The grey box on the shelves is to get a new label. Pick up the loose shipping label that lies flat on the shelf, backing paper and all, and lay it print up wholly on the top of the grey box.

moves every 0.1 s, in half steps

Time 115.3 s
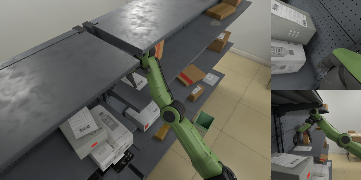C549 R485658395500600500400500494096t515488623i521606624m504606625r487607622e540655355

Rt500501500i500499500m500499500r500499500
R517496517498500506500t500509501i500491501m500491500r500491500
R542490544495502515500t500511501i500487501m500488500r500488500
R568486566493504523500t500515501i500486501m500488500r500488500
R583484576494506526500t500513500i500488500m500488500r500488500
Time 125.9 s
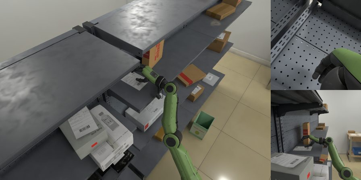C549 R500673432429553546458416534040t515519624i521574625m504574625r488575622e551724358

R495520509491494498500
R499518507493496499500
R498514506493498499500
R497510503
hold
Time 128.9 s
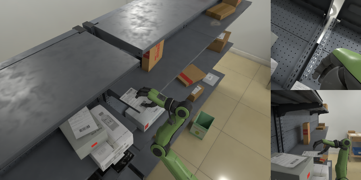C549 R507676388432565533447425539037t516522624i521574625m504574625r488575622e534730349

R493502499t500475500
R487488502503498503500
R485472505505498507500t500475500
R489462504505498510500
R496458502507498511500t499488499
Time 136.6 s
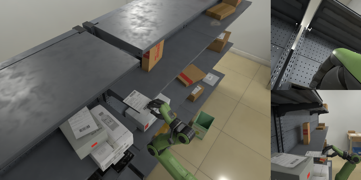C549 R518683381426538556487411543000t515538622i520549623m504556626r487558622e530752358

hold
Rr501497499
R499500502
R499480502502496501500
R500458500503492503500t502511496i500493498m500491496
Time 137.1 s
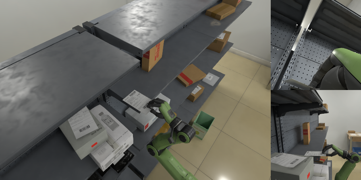C549 R517680381425537555487410542000t515539623i520550624m505553625r488556621e530751357

R511436496505488504500
R518426494506486505500t501506498i500495498m499497499
R505424485512488508500r500501500
R480432475516490509500t501507498i500495498m500499500
R459446468518494507500t501509497i500494497
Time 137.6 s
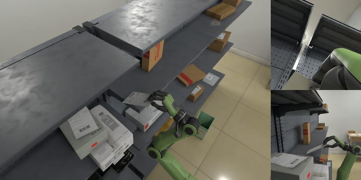C549 R516662377417528549487406532000t515539623i521550624m504552625r488556621e529737348

R457460471516496506500t501510496i500493497m500498499
R472478481510498503500t501506498i499495498m500498499
Ri499494498m500497499
R500498497
Rt500507498
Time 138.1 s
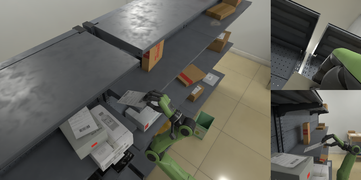C549 R511657374416523549489404526000t516539623i521549624m504551625r488557621e526736344

hold
hold
R482488490506498502500
R461476478510496503500
R445468466515494505500
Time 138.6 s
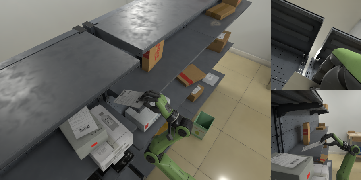C549 R506654371415519549490403521000t515539623i521549624m504551625r488557621e525736342

R440464462516494506500
R436464461516494506500
R433466458516494506500
R431468457516494506500i499493498m500498500
R429472457515494505500
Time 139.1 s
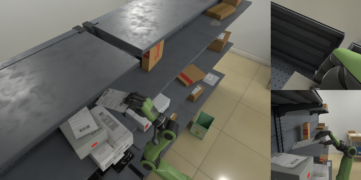C549 R489645360412508546494400506000t515538623i520549625m504551626r488557621e519736333

R429476457514494502500
R429482457514494499500t501510497i500492497m500498499
R427486456513494498500t501509497i500493497
R429492457511494496500t501510497i500492497
R436498461511496493500
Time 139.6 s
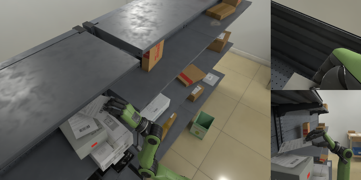C549 R470641349409505542492401494000t515538623i521549625m504551626r488557621e516735324

R444500468510496495500
R454502474507498495500
R464506480505498497500
R482514487
R494524495501500498500
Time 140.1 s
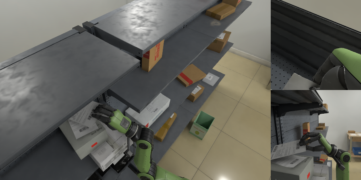C549 R460644344409506541489401489000t515538623i521548625m504551626r488557621e514736320

R500526500
R500520500
R500512500500500500500
hold
hold
hold
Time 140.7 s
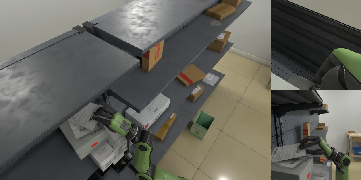C549 R460647344409506542488401489000t515538623i521548625m504551626r488557621e512740321

Rt501507498i499494498
Rt500502499i500498499m500499500
Rt500499500i500501500m500501500r500501500
Rt500498500i500503501m500503500r500503500
Rt500498500i500506501m500504500r500504500
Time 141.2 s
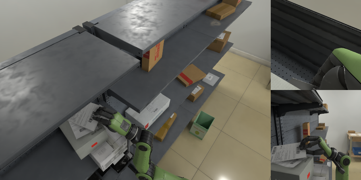C549 R460647344409506542488401489000t515535624i521548625m504553626r488558621e512740321

Rt500497500i500509502m500505500r500505500
Rt500493500i500508499m500508499r500504501
Rt500493500i501511500r500501501
Rt500494500
Rt500500501m500501500
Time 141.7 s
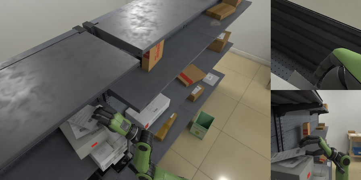C549 R460647344409506542488401489018t515528624i521559625m504561625r488562622e512740321

R500498497t500504500
R495494490500498500500t500505500
R492490482500496500500
R487490476498494499500
R481492473498492499500
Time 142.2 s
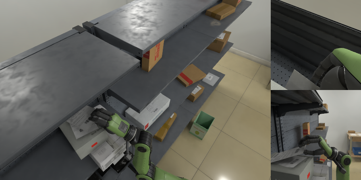C549 R459646341408507539488401489013t515532624i521560625m504561625r488562622e512738319

R479496472500492500500r499500500
R478500473500494500500
R480502477500494500500
R482500482
R485500484500496500500
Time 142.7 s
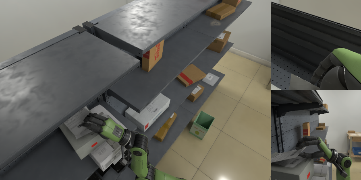C549 R453645334406507534488401489013t515532624i521560625m504561625r487561622e512737316

R489500488
hold
hold
hold
R505502494
R510504488500498500500
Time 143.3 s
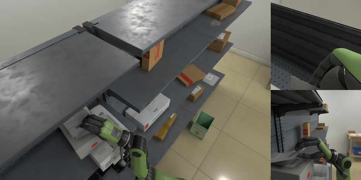C549 R452646333406507533488401489013t515532624i521560625m504561625r487561622e511737315

R514508480
R519508477501498498500
R522508474501498498500
R523504473502496501500t500495500i500505500m500505500r500505500
R527500468502496501500t500487500i500514500m500513500r500513500
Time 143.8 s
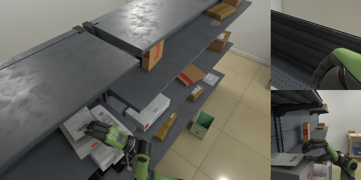C549 R457648326405507531489401488015t515532624i521561625m504562625r487562622e510740313

R533494465503496500500t500482500i500518500m500515500r501513500
R545486457503494500500m500513500r501512500
R557480451503494500500r500508500
R567476452503494500500
R572474456504494501500
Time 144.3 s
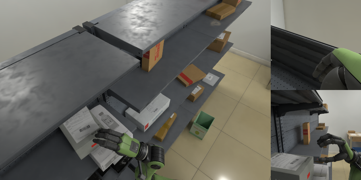C549 R470644315404506526490402485049t515514624i521579625m504579625r488579622e511736307

R568474463503494500500
R563476469503494500500
R553480475503496500500
R544486480
R523492488
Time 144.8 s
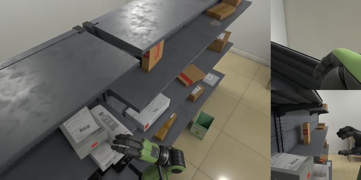C549 R486638308403505522491402481050t515514624i521579625m504579625r487580622e515728303

R508498497500500500500
R500500500500500500500
hold
hold
hold
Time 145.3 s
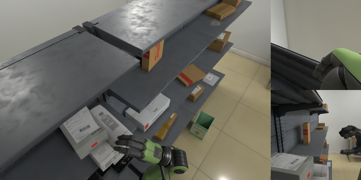C549 R487638307402505522491402481050t515514624i521579625m504579625r487580622e515728303

hold
hold
hold
hold
hold
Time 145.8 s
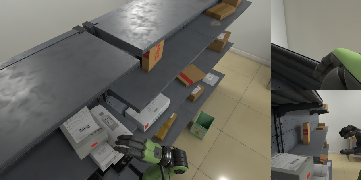C549 R487638307402505522491402481050t515514624i521579625m504579625r487580622e515728303

done
